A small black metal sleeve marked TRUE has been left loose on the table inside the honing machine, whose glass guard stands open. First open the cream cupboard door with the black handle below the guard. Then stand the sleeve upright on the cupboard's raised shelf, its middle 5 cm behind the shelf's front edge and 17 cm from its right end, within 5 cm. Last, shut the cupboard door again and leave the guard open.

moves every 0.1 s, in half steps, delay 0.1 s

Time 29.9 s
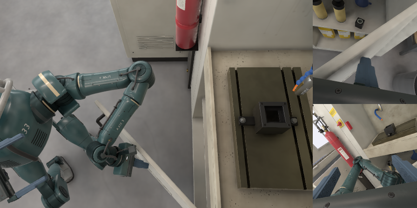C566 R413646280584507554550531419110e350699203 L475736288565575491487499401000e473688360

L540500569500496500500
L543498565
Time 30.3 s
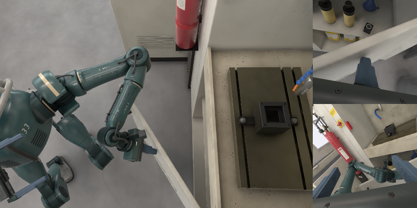C566 R413646280584507554550531419110e350699203 L484736303565575492489499401000e467692382

L562500566500496500500
L567500563
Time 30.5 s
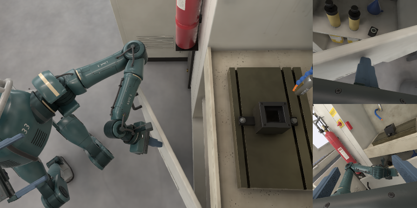C566 R413646280584507554550531419110e350699203 L490736310565576494490500400000e463694390

L569500557
L566500549500498500500
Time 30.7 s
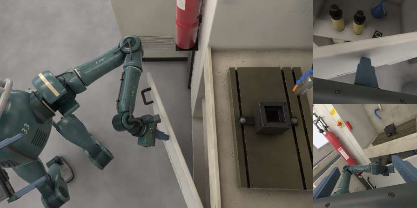C566 R413646280584507554550531419110e350699203 L495736315565576494491500400000e460695394

L560498542
L555498535500498498500
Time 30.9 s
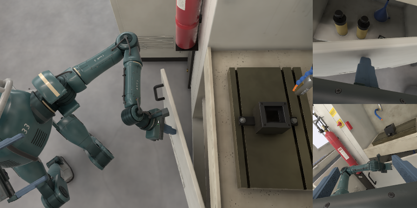C566 R413646280584507554550531419110e350699203 L504736322565576495492500400000e456696400

L551500529500498498500
L548500526
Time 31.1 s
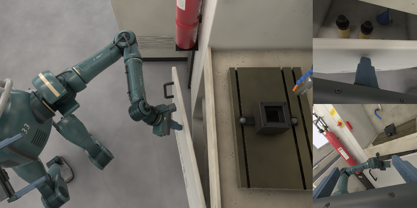C566 R413646280584507554550531419110e350699203 L510736325565575495493500400000e455697401

L543498520500498500500
L539498517
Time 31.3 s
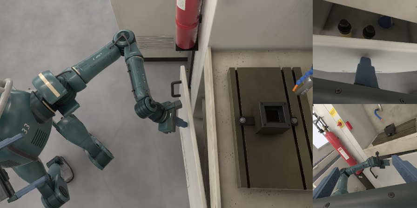C566 R413646280584507554550531419110e350699203 L515736328565575495493500400000e454697402

L534500515500498500500
L532500514
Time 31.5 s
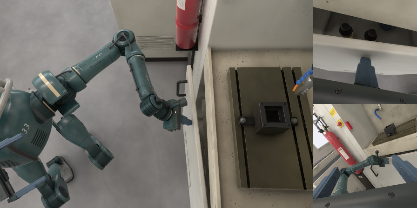C566 R413646280584507554550531419110e350699203 L518736329565576496494500400000e454697402

L529500508
L523500505
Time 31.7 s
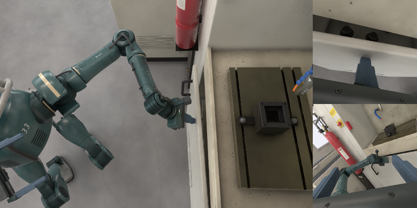C566 R413646280584507554550531419110e350699203 L521736331565576496494500400000e454697401

L512500502
L504500501
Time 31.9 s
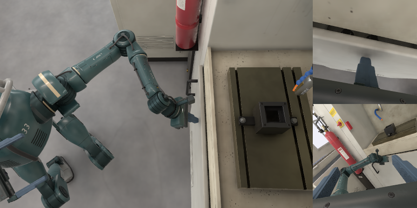C566 R413646280584507554550531419110e350699203 L524736331565576496494500400000e455697401

hold
hold
L486492500500500498540
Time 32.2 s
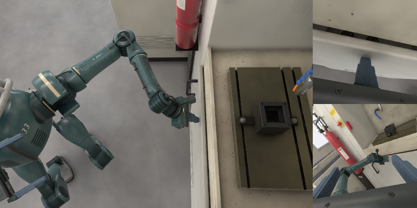C566 R413646280584507554550531419110e350699203 L524736331565576496494500400000e455697401

L466482501500500498540
L444470502500500500540
